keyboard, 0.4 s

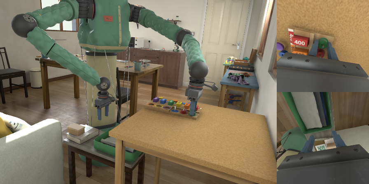R -195 511 1174, 0 100 0, -46 0 -89, 60. L 290 362 941, 0 100 0, -46 0 -89, 29. Base. Camera 1151, 1 28 96, 100 -5 0

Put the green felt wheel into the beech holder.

L> z15
